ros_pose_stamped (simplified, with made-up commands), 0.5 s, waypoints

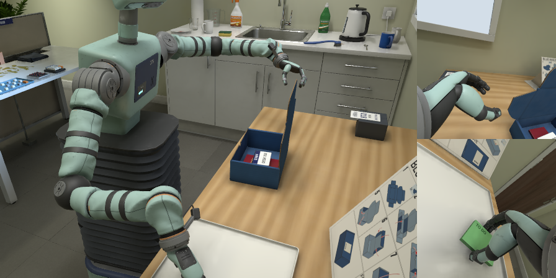R 458 -578 16, 1 -1 -100, 73 -69 1, 52, tips 13 4 104, 18 67 105, 4 69 105. L 612 250 232, 6 -81 -58, -100 -7 1, 43, tips 13 -12 104, 17 -67 105, 3 -68 105. Base. Camera 615 -1030 658, -23 85 -48, 97 26 -1
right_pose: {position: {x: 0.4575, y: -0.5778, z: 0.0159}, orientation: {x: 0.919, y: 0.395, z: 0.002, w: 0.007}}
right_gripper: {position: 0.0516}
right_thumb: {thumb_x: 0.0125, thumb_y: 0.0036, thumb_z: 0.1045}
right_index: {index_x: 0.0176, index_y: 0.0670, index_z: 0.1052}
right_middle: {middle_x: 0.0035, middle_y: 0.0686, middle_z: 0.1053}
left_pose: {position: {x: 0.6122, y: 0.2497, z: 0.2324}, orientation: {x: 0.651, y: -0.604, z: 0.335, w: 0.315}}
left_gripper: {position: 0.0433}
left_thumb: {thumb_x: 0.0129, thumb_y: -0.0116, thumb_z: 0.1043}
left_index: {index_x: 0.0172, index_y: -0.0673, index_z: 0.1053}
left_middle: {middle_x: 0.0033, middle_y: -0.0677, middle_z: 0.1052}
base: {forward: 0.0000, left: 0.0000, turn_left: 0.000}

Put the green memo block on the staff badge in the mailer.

right_pose: {position: {x: 0.4578, y: -0.5783, z: 0.0152}, orientation: {x: 0.919, y: 0.395, z: 0.003, w: 0.008}}
right_gripper: {position: 0.0337}
right_thumb: {thumb_x: 0.0126, thumb_y: 0.0120, thumb_z: 0.1044}
right_index: {index_x: 0.0177, index_y: 0.0612, index_z: 0.1044}
right_middle: {middle_x: 0.0036, middle_y: 0.0649, middle_z: 0.1053}
left_pose: {position: {x: 0.6125, y: 0.2493, z: 0.2323}, orientation: {x: 0.651, y: -0.604, z: 0.334, w: 0.315}}
left_gripper: {position: 0.0434}
left_thumb: {thumb_x: 0.0130, thumb_y: -0.0115, thumb_z: 0.1043}
left_index: {index_x: 0.0172, index_y: -0.0675, index_z: 0.1053}
left_middle: {middle_x: 0.0032, middle_y: -0.0671, middle_z: 0.1050}
base: {forward: 0.0002, left: 0.0000, turn_left: 0.000}
